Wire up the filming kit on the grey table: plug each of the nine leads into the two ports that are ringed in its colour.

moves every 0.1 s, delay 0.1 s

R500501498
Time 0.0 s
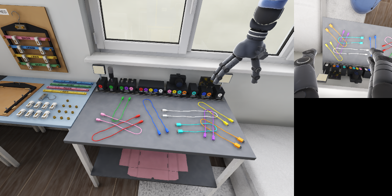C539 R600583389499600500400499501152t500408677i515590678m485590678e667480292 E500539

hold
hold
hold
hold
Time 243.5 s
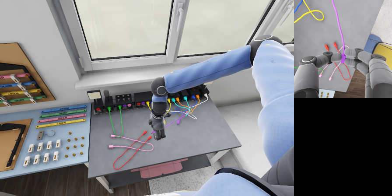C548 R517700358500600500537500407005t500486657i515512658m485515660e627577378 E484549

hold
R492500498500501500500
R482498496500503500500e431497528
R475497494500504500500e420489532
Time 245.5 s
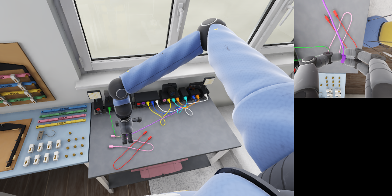C548 R475692347500600500517500401005t500486657i515512658m485515660e577567393 E484549

hold
hold
hold
hold
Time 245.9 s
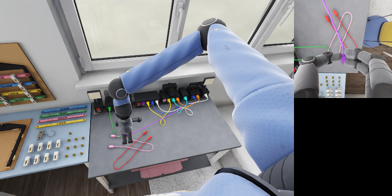C548 R474692347500600500517500401005t500486657i515512658m485515660e577567393 E484549

hold
hold
hold
hold
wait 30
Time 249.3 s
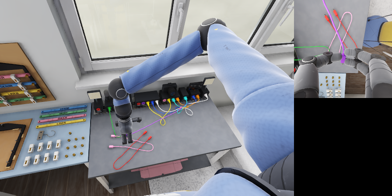C548 R474692347500600500517500401005t500486657i515512658m485515660e577567393 E484549

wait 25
R505505490500499499500
R508509479500498499500
R510512470500497500500
R511513468500497500500
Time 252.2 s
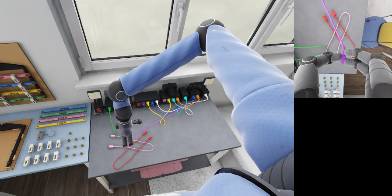C548 R476693343500600500518500402005t500486657i515512658m485515660e576569393 E484549

R512513467500497500500
R511512467499497500500e438512497
R511513466499496500500e437512497
R511514467500496500500e436515496
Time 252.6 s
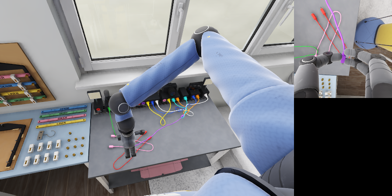C548 R479698330500600500522500402005t500486657i515512658m485515660e572575392 E484549

R511514469500497500500e436515495
R512514468499497500500e436515494
R511512472499497500500
R509510477500497500500
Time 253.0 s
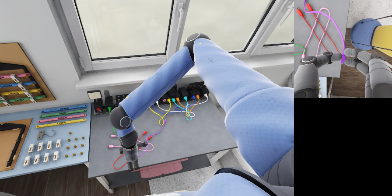C548 R483702316500600500526500404005t500486657i515512658m485515660e566582391 E484549

R506507487
hold
hold
hold
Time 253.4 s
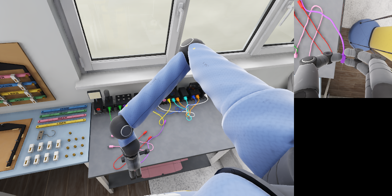C548 R485704309500600500529500404005t500486657i515512658m485515660e562585390 E484549

hold
hold
R502503502
hold
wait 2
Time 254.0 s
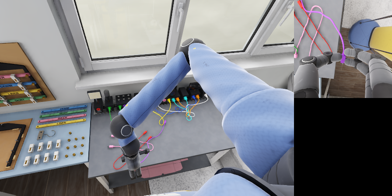C548 R485704309500600500529500404005t500486657i515512658m485515660e563585390 E484549

R506488499e439471500
R509473496e433453502
R512458493e436447502
R514450490e442450500
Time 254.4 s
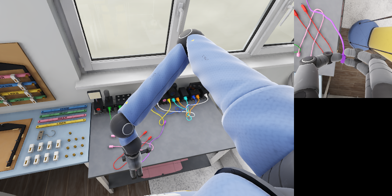C548 R487697307500600500529500404005t500486657i515512658m485515660e559577392 E484549

R516445491e444447498
R517447492e444446497
R513460495499502499500e445455495
R508479498e437450491
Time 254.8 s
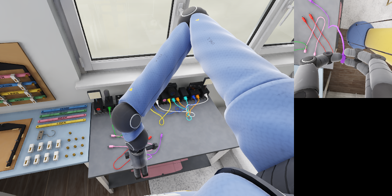C548 R493673303499600500529501404005t500486657i515512658m485515660e557558394 E484549

R506492498e428442487
Re431454487
R508500496499499500500
hold
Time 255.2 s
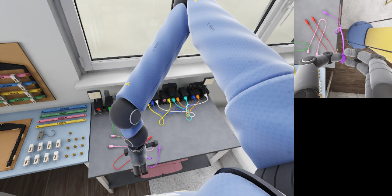C548 R492671304500600501526501403005t500486657i515512658m485515660e552541393 E484549

hold
R509499495
hold
hold
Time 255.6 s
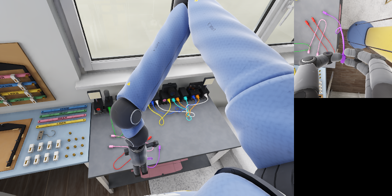C548 R492671304500600501525501403005t500486657i515512658m485515660e552541393 E484549

hold
R512506507
R517513520499499500500
R518519535500506500500e491499498
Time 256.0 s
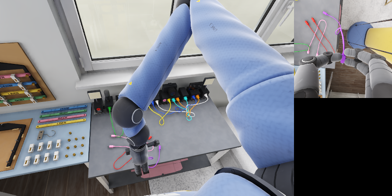C548 R495672306500600500526500403005t500486657i515512658m485515660e555542393 E484549

R514524547503515500500
R514527553504520500500
R515529555505523499500
R516530556505524499500e480503501
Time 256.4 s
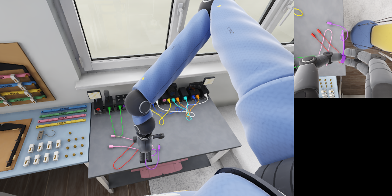C548 R500681323501600503505503400005t500486657i515512658m485515660e574546394 E484549

R517529556505524498500e475502501
R517528557505523498500e473502502
R515529557504523498500e469505503
R510525557504523498500e460502505
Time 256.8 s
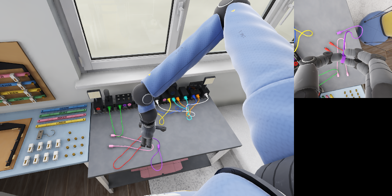C548 R507691346506599508471509405005t500486657i515512658m485515660e589549392 E484549

R506526558504524497500
R500524559504523497500
R496523558504523497500e444509507
R494521559503523496500e439509507
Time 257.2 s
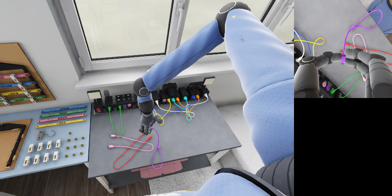C548 R508702370513599509442515420005t500486657i515512658m485515660e591554392 E484549

R493521559503523496500e435512506
R493521560503523496500e436514505
R493521559503523496500e433516504
R493523558502523496500
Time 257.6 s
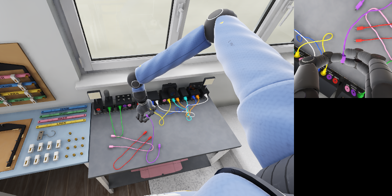C548 R506710394522597506420521445005t500486657i515512658m485515660e583559393 E484549

R492525556502523496500
R492525548501518497500
R494524539501513497500
R496520528
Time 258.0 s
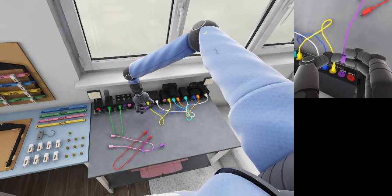C548 R503718414528596499409526469005t500486657i515512658m485515660e571569393 E484549

R497516520501502500500e446512496
R499509512e454505497
Re462502497
hold
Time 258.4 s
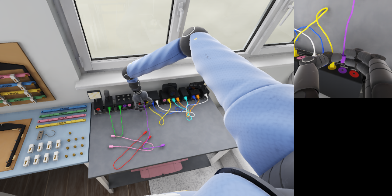C548 R501725423529596498407527475005t500486657i515512658m485515660e563574392 E484549

hold
hold
hold
hold
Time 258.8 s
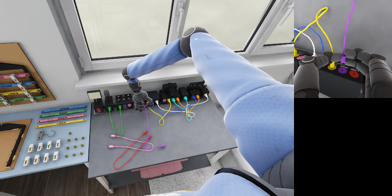C548 R501725423529596498407527474005t500486657i515512658m485515660e563575392 E484549

R501501499
hold
R502501499
hold
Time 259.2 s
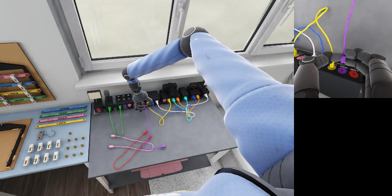C548 R501725423529596499407527474005t500486657i515512658m485515660e563575392 E484549

hold
hold
hold
R500502505
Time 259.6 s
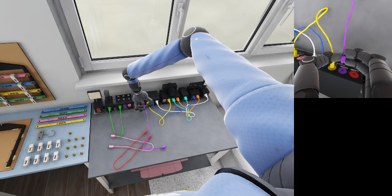C548 R501725423529596499407527474005t500486657i515512658m485515660e564575392 E484549

R499503509500500501500
R498504511
R498505511499500501500
R498504509
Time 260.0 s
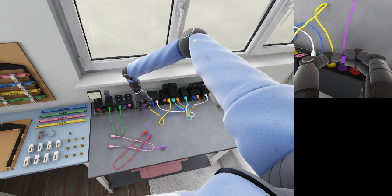C548 R500726426528596498407527474005t500486657i515512658m485515660e562576392 E484549

R499503507
R500502506
R501503505
R501502504
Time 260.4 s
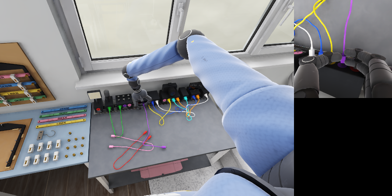C548 R499726429528596497407526474005t500486657i515512658m485515660e560577391 E484549

R500502504
R500501505
R500501506
hold
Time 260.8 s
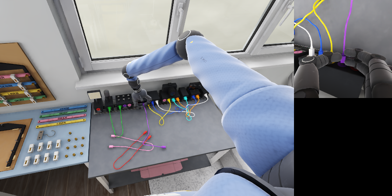C548 R499726430528596498407526474005t500486657i515512658m485515660e559578392 E484549

hold
R500502508
R500502511
R499502513
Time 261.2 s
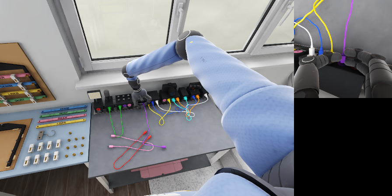C548 R499726431528596498407526474005t500486657i515512658m485515660e559578392 E484549

R499501515
R499501514499500500500
R499501513498501500500
R500501509499501500500
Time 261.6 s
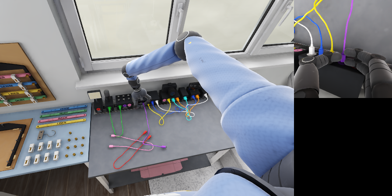C548 R498726432528596497407526473005t500486657i515512658m485514660e557579393 E484549

R500502506501501500500
R500502506502502500500
hold
R500501506
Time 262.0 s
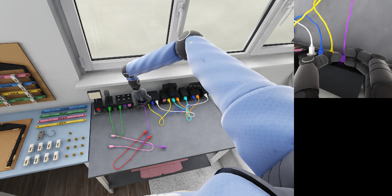C548 R498726432527596499407526474005t500486657i515511658m485514660e558578392 E484549

hold
R500501507499501500500
R500501509
R499501511500501500500
R499502511504501501500
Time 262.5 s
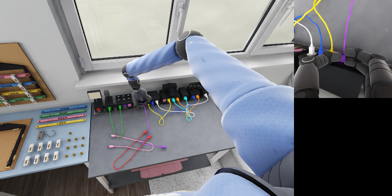C548 R499726432527596499407526473005t500486657i515511658m485514660e559578392 E484549

R499503512507501502500
R500503511508501502500
R500503511507502502500
R499502511504502501500e472506497
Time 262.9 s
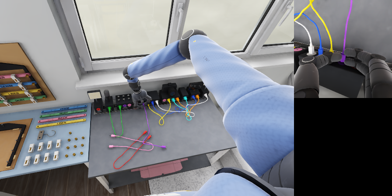C548 R498727432525596508407527475005t500486657i515511658m485514660e562577393 E484549

R499501512e467510497
R499500512495501499500e457510496
R499499512489502498500
R499498513486502497500
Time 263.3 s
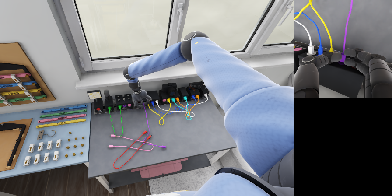C548 R498727433525596508407527475005t500486657i515511658m485514660e564579393 E484549

R498497513486503497500
R498497514488503497500
R498498514492503498500t500518489i500486493
R499499513499504499500
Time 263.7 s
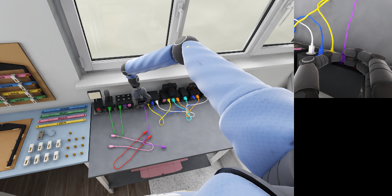C548 R498726432529595490408525468005t500486658i515512659m485514659e555583391 E484549

R500501512506505500500
R501502509508505501500
R501502506507505501500t500519488m500483491
R500501505
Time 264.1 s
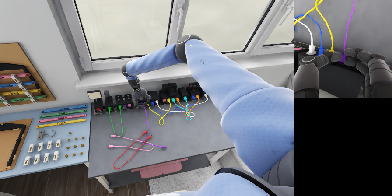C548 R498727432528596497408526471005t500486658i515512659m485514660e559582392 E484549

hold
hold
R500501504t500518488m500483491
R501501502t500513492i500491495m500488494
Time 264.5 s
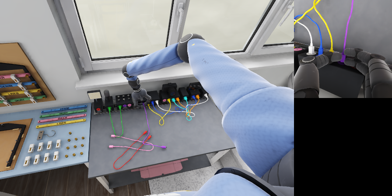C548 R499727432528596499407526472005t500486658i515511659m485514660e561581391 E484549

R501501501t500501498i500502499m500499498
R502501501t500493501i500509501m500506500
Rt500491501i500510501m500507500
R501500501t500492501m500508501
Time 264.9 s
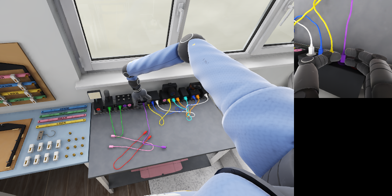C548 R499727431528596498407526473012t500482658i515516660m485516659e561581391 E484549

R500501501501501499500t500497500i500503500m500507501
R500502500502501497500
R500502500503500496500
R500503499503500495500
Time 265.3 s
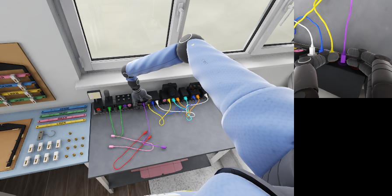C548 R499727431530595500408529475022t500477659i515521660m485523660e560581391 E484549

R501503499503500495500
R502503499502500495500
R502503499502500496500m500498500
R501503498503500496500
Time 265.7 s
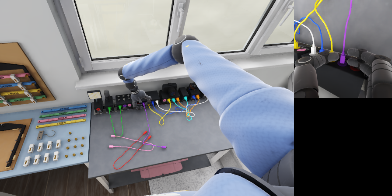C548 R499727430536593503410536475023t500477659i515521660m485524660e555582390 E484549

hold
Rm500499500
Rm500499500
hold
R502502500t500504500i500496500m500496500
Rt500505500i500495500m500495500
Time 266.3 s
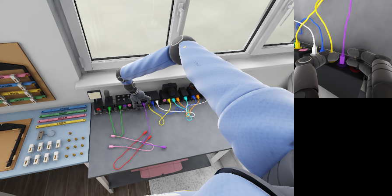C548 R499728430539592506411539477022t500477659i515521660m485521660e552583390 E484549

Ri500495500m500495500
Rt500504500i500495500m500495500
Rt500498500i500495500m500495500
Ri500495500m500495500
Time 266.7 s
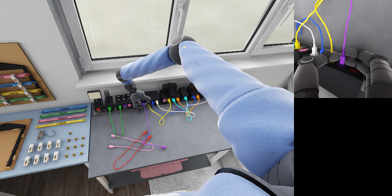C548 R499728430539592506411539476011t500482659i515515660m485516660e552583390 E484549

Ri500495500m500500499
Ri500495500m500501499
Rt500504498i500498498m500496498
Rt500512494i500493495m500490496
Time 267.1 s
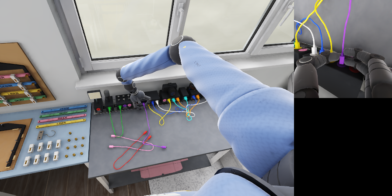C548 R499728430539592506411539476011t500479659i515510660m485514660e552583390 E484549

Rt500516492i500490493m500487494
hold
Rt500513493i500489494m500487494
hold
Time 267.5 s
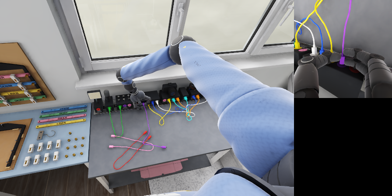C548 R499728430539592506411539476005t500484657i515509659m485513660e552583390 E484549

Rt500513493
hold
hold
R501501503
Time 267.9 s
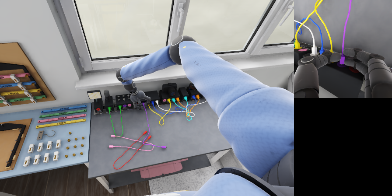C548 R499728430539592506411539476005t500484657i515509659m485513660e553583390 E484549

R501501505
R500501507t500514492i500488493m500486492
R500500509499500500500t500516491i500486492m500484491
R500499509495500499500t500517490i500485492m500482490e448504491
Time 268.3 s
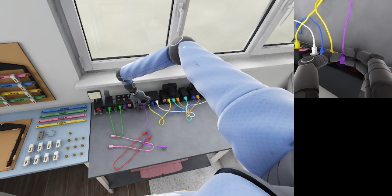C548 R499728431539592505411539476005t500484657i515510659m485513661e552583390 E484549

R500499509493500498500t500518489i500484491
R500500509500501499500
R500502508507501501500m500481489
R501502509505501501500
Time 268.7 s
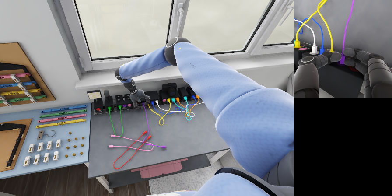C548 R499728431540592500412539473004t500485657i515510660m485512661e548583390 E484549

R501500509499501500500
R501500506
R502501502501501500500
hold
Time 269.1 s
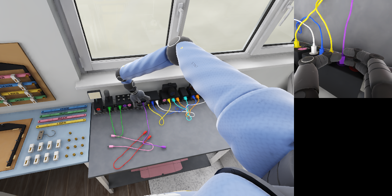C548 R498728432539592504411539475004t500485657i515510660m485512661e549583390 E484549

R502501502501501500500
hold
hold
R502500501
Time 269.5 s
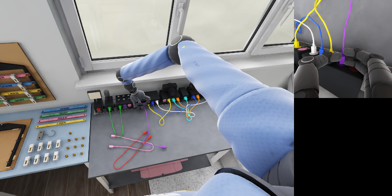C548 R499728431539592506411539476004t500485657i515509660m485512661e551582390 E484549

R502500499
hold
hold
hold
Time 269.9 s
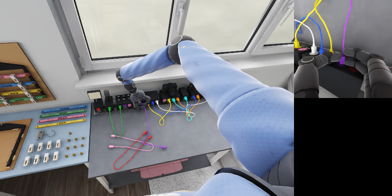C548 R499728430539592505411539476004t500485657i515509660m485512661e552582389 E484549

R502501500m500482489
R502501502t500512493i500490493m500488492
Rt500501499i500503498m500500497
R502501501t500492502i500512500m500509499
Rt500491502i500513500m500510499
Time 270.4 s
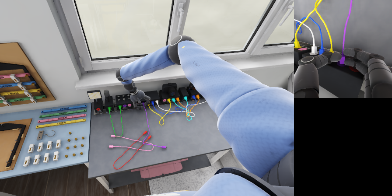C548 R499728431539592505411539476004t500485657i515510660m485513661e551582389 E484549

R501500498t500490503m500509500
R503494491t500496500i500504500m500507500
R505487482t500500499i500501500
R507482475500502501500t500501499m500499500
